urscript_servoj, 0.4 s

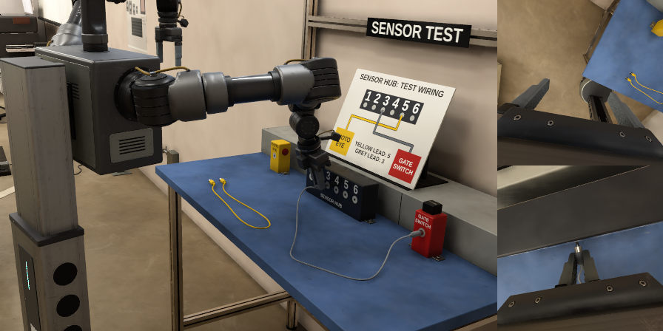R joints 99 33 -116 96 -63 -13 -16, 615 -282 928, 33 -7 -94, -22 -98 -1, 13. L joints 147 33 -140 89 -81 45 129, 513 388 1235, 0 0 -100, 0 -100 0, 110. Torso joints 757. Base. Camera -560 -1304 1478, 62 72 -31, 76 -65 2
servoj([1.7287, 0.5767, -2.0165, 1.6674, -1.1045, -0.2280, -0.2748]) # right
rq_move(225) # right
servoj([2.5602, 0.5791, -2.4438, 1.5542, -1.4081, 0.7774, 2.2466]) # left
rq_move(0) # left
set_torso([0.757])
set_base([0.000, 0.000, 0.0000])

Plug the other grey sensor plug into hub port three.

servoj([1.7179, 0.5604, -2.0169, 1.5860, -1.0871, -0.2022, -0.3312]) # right
rq_move(255) # right
servoj([2.5520, 0.5712, -2.4461, 1.5418, -1.4065, 0.7806, 2.2418]) # left
set_base([0.000, 0.000, -0.0002])
